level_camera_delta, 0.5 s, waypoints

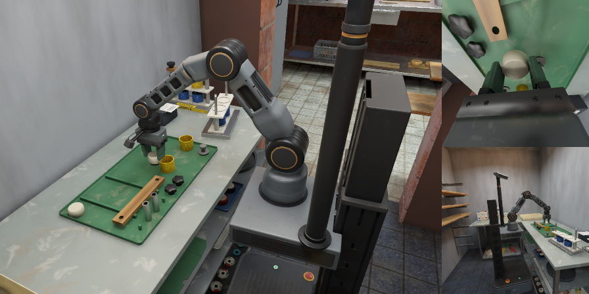R -256 666 983, 0 100 -1, -91 0 41, 48. Base. Camera 1575, -1 55 84, 100 2 0

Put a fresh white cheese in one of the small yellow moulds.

R532512542501499500499 B500500500
